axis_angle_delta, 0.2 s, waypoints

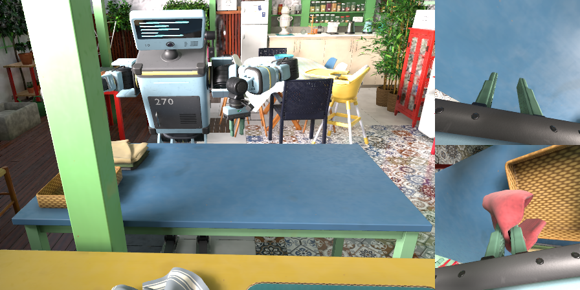R 645 -227 200, 2 41 -91, -2 -91 -41, 11. L 387 312 155, 0 1 -100, 42 -91 -1, 35. Base. Camera 1756 266 663, -92 -3 -38, -2 100 -2

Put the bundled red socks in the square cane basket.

right position: 0.8 -2.5 0.0; rotation: -0.83 -0.55 0.06 0.2; gripper: 0.6
left position: 0.0 0.0 0.0
base: 0.0 0.0 0.0
